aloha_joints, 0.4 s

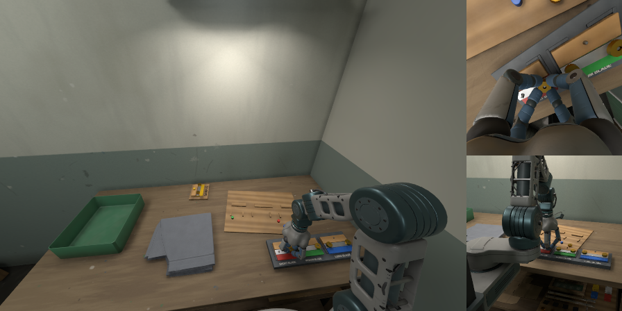R joints 78 -81 12 134 0 34 170, 371 -149 56, 0 0 -100, -97 -23 0, 17, tips 0 -17 156, 18 0 156, 0 19 156, -18 0 156. Torso joints 575. Base. Camera 29 152 770, 85 -10 -52, -12 -99 0
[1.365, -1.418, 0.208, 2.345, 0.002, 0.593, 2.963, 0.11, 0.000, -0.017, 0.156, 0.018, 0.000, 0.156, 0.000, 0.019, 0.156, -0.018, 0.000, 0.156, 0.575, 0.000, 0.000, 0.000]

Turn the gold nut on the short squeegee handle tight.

[1.365, -1.419, 0.204, 2.344, 0.003, 0.597, 2.798, 0.13, 0.000, -0.021, 0.156, 0.022, 0.000, 0.157, 0.000, 0.022, 0.157, -0.021, 0.000, 0.156, 0.575, 0.000, 0.000, 0.000]
